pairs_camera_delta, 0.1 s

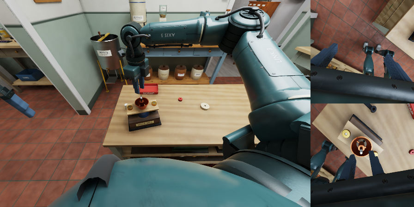R -71 -69 473, -1 69 72, 42 -65 63, 31. L -421 43 284, 0 70 72, 92 -28 27, 110. Base. Head -23 46. Camera 533, 0 -70 -72

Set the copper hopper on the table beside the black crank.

R: position x=+3 y=+9 z=+1 rotation rx=-0.5 ry=+1.7 rz=+1.8 | L: position x=+0 y=+0 z=+0 | head pan=+0.1 tilt=+0.0
